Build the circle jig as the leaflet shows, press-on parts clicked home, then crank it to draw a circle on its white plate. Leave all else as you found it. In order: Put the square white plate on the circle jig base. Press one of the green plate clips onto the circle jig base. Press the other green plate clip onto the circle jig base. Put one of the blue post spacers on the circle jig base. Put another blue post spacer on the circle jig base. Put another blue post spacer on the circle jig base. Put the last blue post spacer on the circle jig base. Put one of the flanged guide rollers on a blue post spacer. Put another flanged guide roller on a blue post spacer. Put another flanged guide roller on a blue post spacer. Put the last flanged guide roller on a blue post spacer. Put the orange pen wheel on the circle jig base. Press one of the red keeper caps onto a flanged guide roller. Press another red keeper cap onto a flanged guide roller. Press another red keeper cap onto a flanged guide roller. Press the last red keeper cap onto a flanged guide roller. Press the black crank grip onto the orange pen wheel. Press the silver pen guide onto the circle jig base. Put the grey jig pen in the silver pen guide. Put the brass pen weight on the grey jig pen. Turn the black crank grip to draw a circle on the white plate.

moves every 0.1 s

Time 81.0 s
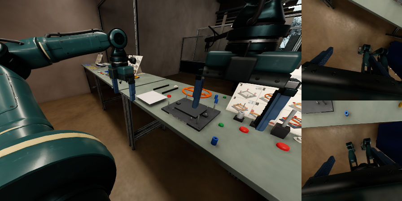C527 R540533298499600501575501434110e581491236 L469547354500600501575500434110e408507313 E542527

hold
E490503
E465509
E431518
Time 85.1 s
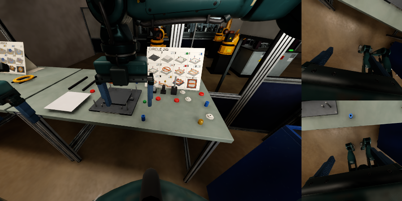C538 R483548308499600500600501500110e557492294 L393562304500600501600500500110e369513232 E500538

B517524494
B518527494
B519529493
B520531492
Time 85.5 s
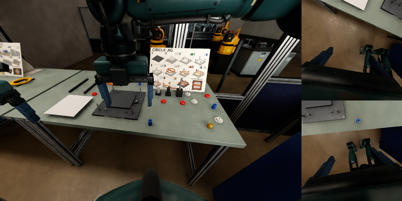C538 R483548308499600500600501500110e557492294 L393562304500600501600500500110e370513232 E500538

B522532492
B523534492
B524536491
B525537491
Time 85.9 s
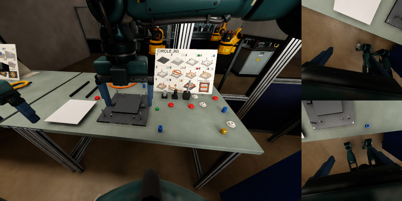C538 R483548308499600500600501500110e557492294 L393562304500600501600500500110e369513232 E500538

B526537491
B526538491
B526538490
B526538490
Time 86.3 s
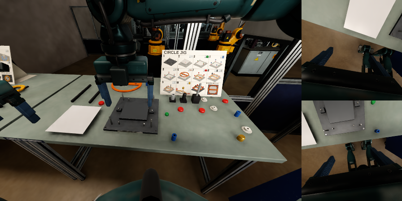C538 R483548308499600500600501500110e557492294 L393562304500600501600500500110e370513232 E500538

B525538491
B525537491
L500500500 B524536491
B524535492
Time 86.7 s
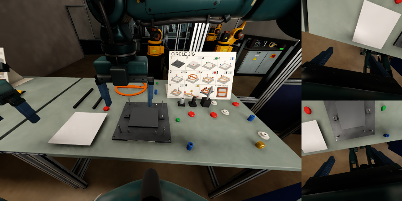C538 R483548308499600500600501500110e557492294 L393562304500600501600500500110e370513232 E500538

B523534492
B521531492
B519529493
B518527494
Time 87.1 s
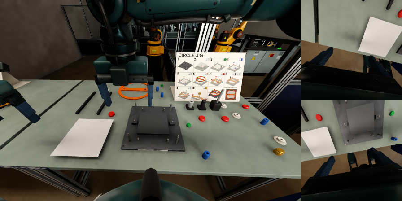C538 R483548308499600500600501500110e557492294 L393562304500600501600500500110e370513232 E500538

B517525494
B515522494
B513519495
B510515496
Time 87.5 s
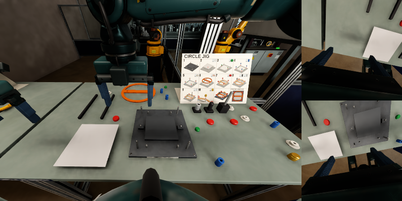C538 R483548308499600500600501500110e557492294 L393562304500600500600500500110e370513232 E500538

B508512497
B506509498
B504507499
hold
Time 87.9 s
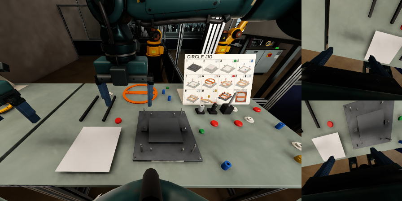C538 R483548308499600500600501500110e557492294 L393562304500600500600500500110e370513232 E500538

hold
hold
hold
hold
hold
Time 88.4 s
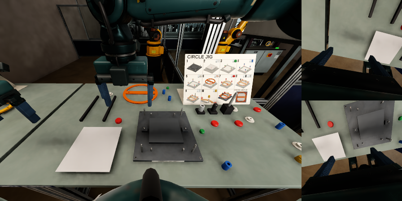C538 R483548308499600500600501500110e557492294 L393562304500600501600500500110e370513232 E500538

hold
L499502499500502500500
L498505497500504499500
L498507496500505499500
L498509495500507499500
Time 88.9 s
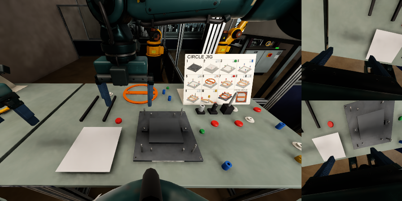C538 R483548308499600500600501500110e557492294 L393564303501600501600499495110e369516231 E500538

L499512494500510498500
L501514494500513498500e496514495
L502516494500515498500e496517497
L505518495500517497500e495521498
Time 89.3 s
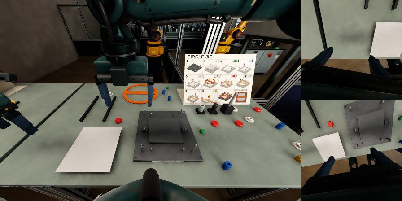C538 R483548308499600500600501500110e557492294 L393570300504600500597496476110e367522229 E500538

L508518496500520497500e495522500
L511518498500522498500e496520505
L514519499501523498500e497520507
L516518500501525498500e497521509
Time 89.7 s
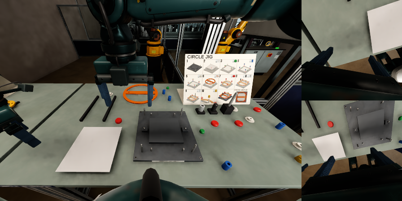C538 R483548308499600500600501500110e557492294 L397578299508600499584493446110e365531230 E500538

L518515502501527499500e497519513
L519514503502527500500e498516514
L520512503502527500500
L519509503502526501500
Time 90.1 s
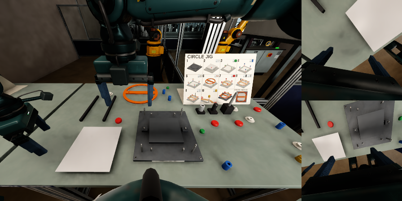C538 R483548308499600500600501500110e557492294 L406584300508600498555494417110e365538236 E500538

L518508503502525502500
L516506503502524502500e501507516
Re500497500 L514504503502522502500e501499514
L512503503502519503500e501498512
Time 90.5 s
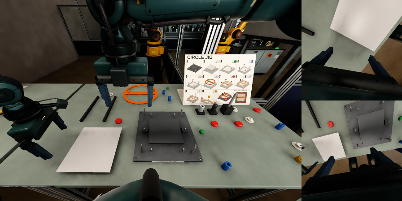C538 R483548308499600500600501500110e557492294 L413588301505600498524497403110e365542243 E500538

Re500500499 L510502503502518503500e502498513
L508502501501514503500e500499510
L505501500500509502500e500500506
L503501500500505501500e500500504
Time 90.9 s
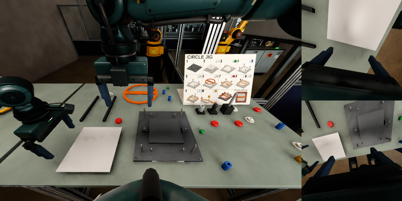C538 R483548308499600500600501500110e557491294 L416588302500600500501500400110e366542247 E500538

L501500501
hold
hold
R498505499500508500460 L500506500500500500460
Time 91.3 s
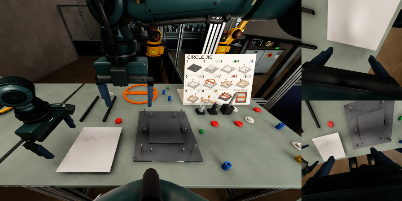C538 R483548308499600500600501499109e557491294 L417589302500600500500500400109e366542248 E500538

R495512498500516500460 L500511499500500500460
R493518497500524500460 L500512499500500500460
R492521497500529500464 L500509501500500500464
R491522497500532500500 L500505501
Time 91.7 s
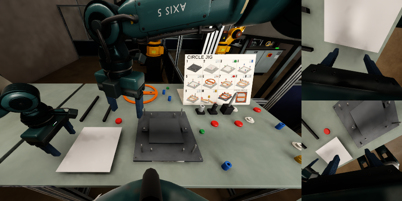C538 R480557307499600500592501461073e554491294 L417593302500600500500500400073e366542247 E500538

R491523496500532500500
R491523496501532500500e485496494
R491523496501532500500e483496493 L500500500
R491523496500533500500e483497494
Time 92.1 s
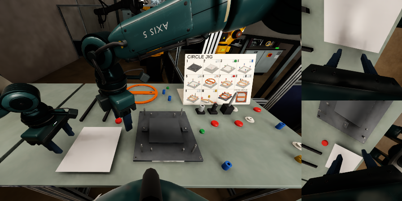C538 R476566305500600501563501422060e547490292 L417593302500600500500500400060e366542248 E500538

R491523496500532500500e482498495
R491526497500532500500e481500495
R491530497500532500500
R492536497500529500500
